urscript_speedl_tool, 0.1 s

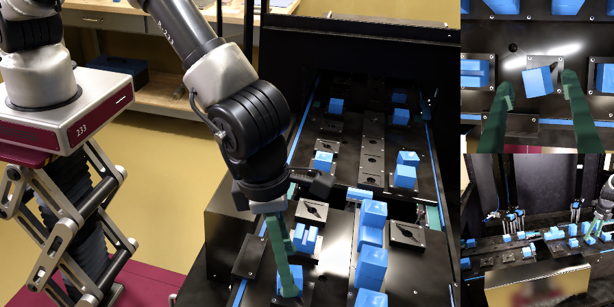R 89 472 399, 26 97 -2, -9 0 -100, 62. Camera 706, 0 55 83, 100 0 0

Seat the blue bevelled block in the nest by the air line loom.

speedl(in_tool([0.000, 0.001, 0.053, -0.05, 0.00, 0.01]), a=5)
rq_move(90)
